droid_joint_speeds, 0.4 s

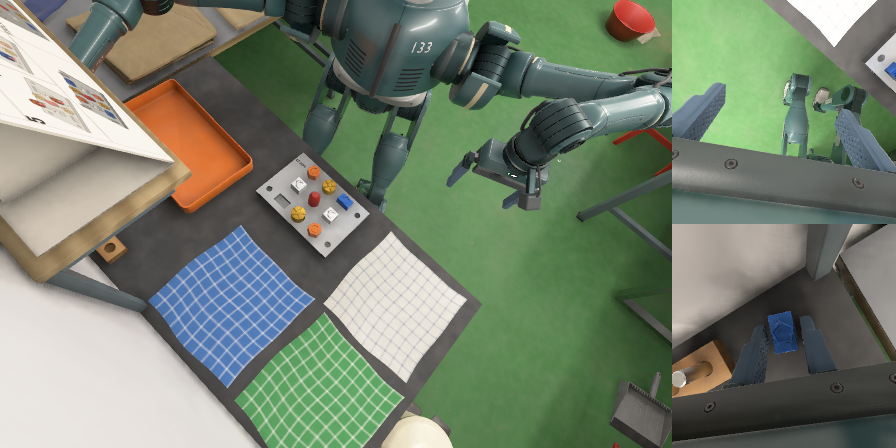R joints 101 61 -117 59 -98 55 47, 581 -608 32, 37 -34 -87, -67 -74 0, 32. L joints 150 58 -123 114 -56 97 -131, 356 270 237, 0 0 -100, 0 -100 0, 110. Torso joints 255. Base. Camera 769 13 800, -39 2 -92, -33 93 16

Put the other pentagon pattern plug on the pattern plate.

[0.00, 0.00, 0.00, 0.00, 0.00, 0.00, 0.00, 1.00, 0.00, 0.00, 0.00, 0.00, 0.00, 0.00, 0.00, 0.00, 0.000, 0.000, 0.000, 0.000]
